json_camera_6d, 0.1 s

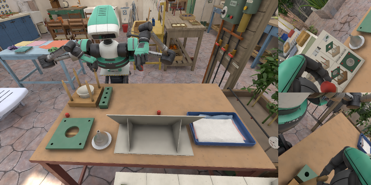R -334 -167 983, 6 80 60, 99 -14 9, 0, tips 15 36 124, 16 56 125, 7 45 63, -10 43 56, -22 42 51. L 9 -148 764, 12 85 51, 36 -52 78, 17, tips 15 -29 124, 24 -60 125, 6 -61 125, -10 -43 56, -22 -42 51. Base. Camera 696, -3 -77 -63
{"right": {"position": [-0.334, -0.167, 0.983], "rotation": [-0.153, -0.587, 0.795, 0.986, -0.139, 0.087], "gripper": 0.000, "thumb": [0.015, 0.036, 0.124], "index": [0.016, 0.056, 0.125], "middle": [0.007, 0.045, 0.063], "ring": [-0.010, 0.043, 0.056], "little": [-0.022, 0.042, 0.051]}, "left": {"position": [0.009, -0.148, 0.764], "rotation": [-0.926, -0.084, 0.367, 0.355, -0.518, 0.778], "gripper": 0.017, "thumb": [0.015, -0.029, 0.124], "index": [0.024, -0.060, 0.125], "middle": [0.006, -0.061, 0.125], "ring": [-0.010, -0.043, 0.056], "little": [-0.022, -0.042, 0.051]}, "base": [0.000, 0.000, 0.000]}

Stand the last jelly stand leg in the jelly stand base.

{"right": {"position": [-0.335, -0.164, 0.984], "rotation": [-0.156, -0.592, 0.791, 0.987, -0.132, 0.096], "gripper": 0.000, "thumb": [0.015, 0.036, 0.124], "index": [0.016, 0.057, 0.125], "middle": [0.007, 0.045, 0.063], "ring": [-0.010, 0.043, 0.056], "little": [-0.021, 0.042, 0.050]}, "left": {"position": [0.009, -0.147, 0.763], "rotation": [-0.926, -0.084, 0.367, 0.355, -0.519, 0.778], "gripper": 0.002, "thumb": [0.016, -0.049, 0.118], "index": [0.022, -0.052, 0.122], "middle": [0.006, -0.051, 0.121], "ring": [-0.010, -0.043, 0.055], "little": [-0.022, -0.042, 0.051]}, "base": [0.000, 0.000, 0.000]}
